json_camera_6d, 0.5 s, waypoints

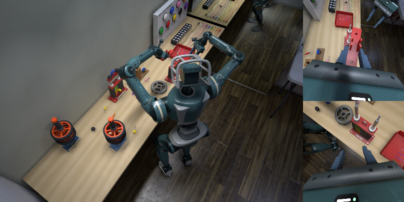R 353 -393 1802, -45 62 64, -28 -78 56, 54. L 111 -359 1638, 47 -3 88, 76 52 -39, 32. Base. Camera 1521, -1 -59 -81
{"right": {"position": [0.353, -0.393, 1.802], "rotation": [-0.847, -0.074, -0.527, -0.279, -0.782, 0.557], "gripper": 0.054}, "left": {"position": [0.111, -0.359, 1.638], "rotation": [0.449, -0.854, -0.262, 0.762, 0.519, -0.387], "gripper": 0.032}, "base": [0.000, 0.000, 0.000]}

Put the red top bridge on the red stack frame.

{"right": {"position": [0.369, -0.377, 1.775], "rotation": [-0.886, -0.062, -0.459, -0.240, -0.786, 0.570], "gripper": 0.054}, "left": {"position": [0.213, -0.369, 1.769], "rotation": [0.357, -0.900, -0.248, 0.844, 0.425, -0.327], "gripper": 0.000}, "base": [0.000, 0.000, 0.000]}
